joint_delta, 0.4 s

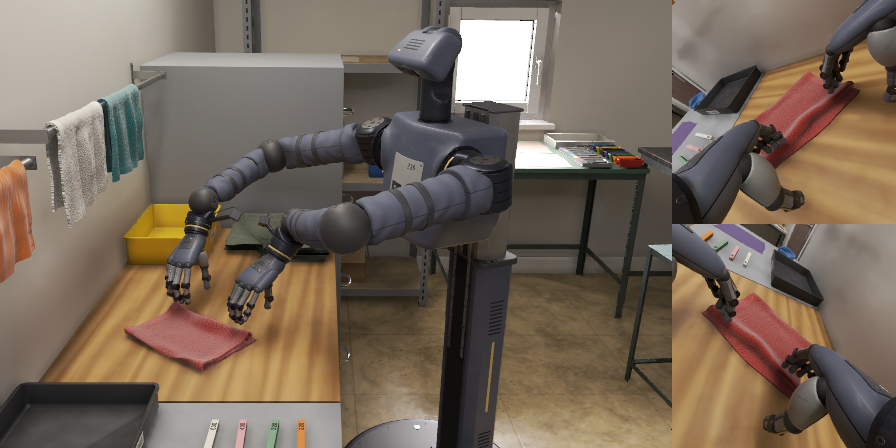R joints 69 52 -83 92 86 -44 -4, 575 -193 50, -7 8 -99, 74 67 0, 74, tips 15 2 125, 21 91 125, 4 92 125, -12 91 122, -27 92 108. L joints 84 8 -108 105 44 -86 122, 483 -48 50, 3 -10 -99, -96 -26 0, 73, tips 15 -3 124, 21 -91 126, 4 -92 125, -12 -91 122, -27 -93 108. Torso joints 671. Base. Camera 883 1256 731, -40 -85 -33, -91 42 1

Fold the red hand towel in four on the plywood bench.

R513470494470474503532486t500507500i500493500m500495500r500494500l500494501 L509527499493502512473479t501488500i500506500m500505500r500506500l500506502 B500500500
